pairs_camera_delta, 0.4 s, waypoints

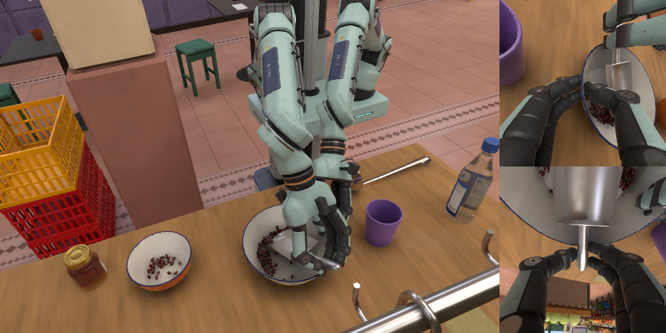R 158 193 667, 34 90 27, 79 -43 44, 14, tips 0 -19 176, 15 16 177, -15 19 178. L 185 146 784, -10 99 -8, -85 -12 -52, 0, tips 0 11 176, 15 -8 177, -15 -9 177. Camera 683, -9 -77 -64

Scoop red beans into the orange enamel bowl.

R: position x=+0 y=+0 z=+0 rotation rx=+0.1 ry=+0.0 rz=+0.0 grip=-14 thumb thumb_x=+0 thumb_y=+25 thumb_z=-11 index index_x=+0 index_y=-23 index_z=-11 middle middle_x=+0 middle_y=-23 middle_z=-10 | L: position x=+0 y=+0 z=+0 rotation rx=-0.1 ry=-0.1 rz=+0.1 grip=+1 thumb thumb_x=+0 thumb_y=-28 thumb_z=-17 index index_x=+0 index_y=+21 index_z=-11 middle middle_x=+0 middle_y=+21 middle_z=-10
